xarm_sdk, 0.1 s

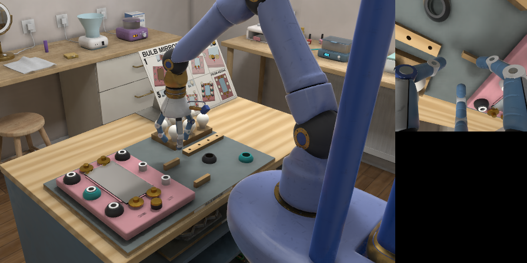R 495 -1 94, 0 0 -100, 4 100 0, 55, tips 0 -36 146, 31 18 147, -31 18 146. Base. Camera -315 753 696, 61 -64 -46, -72 -69 1
arm.set_servo_cartesian([494.9, -1.3, 93.8, -179.9, 0.1, 177.8])
arm.set_gripper_position(331)
arm.move_thumb(0.0, -35.5, 146.4)
arm.move_index(31.1, 17.6, 146.7)
arm.move_middle(-30.8, 18.0, 146.4)
base.move(0.0, 0.0, 0.0)

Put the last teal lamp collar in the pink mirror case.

arm.set_servo_cartesian([459.6, -42.2, 93.8, -179.9, -0.5, 177.8])
arm.set_gripper_position(328)
arm.move_thumb(0.0, -35.1, 147.2)
arm.move_index(31.2, 17.6, 146.8)
arm.move_middle(-30.8, 18.1, 146.3)
base.move(0.1, 0.1, 0.0)
